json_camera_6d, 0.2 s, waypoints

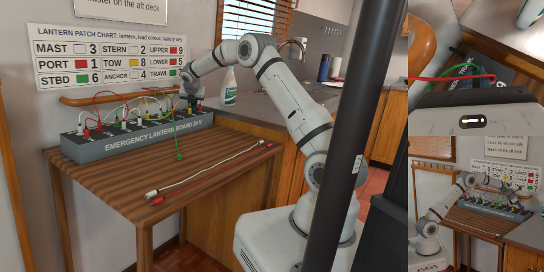R -52 -148 1303, 2 50 87, 99 9 -7, 13. Base. Camera 392, 6 -94 -33
{"arm": {"position": [-0.052, -0.148, 1.303], "rotation": [0.114, -0.863, 0.493, 0.993, 0.090, -0.071], "gripper": 0.013}, "base": [0.000, 0.000, 0.000]}

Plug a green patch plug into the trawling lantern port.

{"arm": {"position": [-0.053, -0.134, 1.308], "rotation": [0.112, -0.855, 0.506, 0.994, 0.087, -0.073], "gripper": 0.007}, "base": [0.000, 0.000, 0.000]}
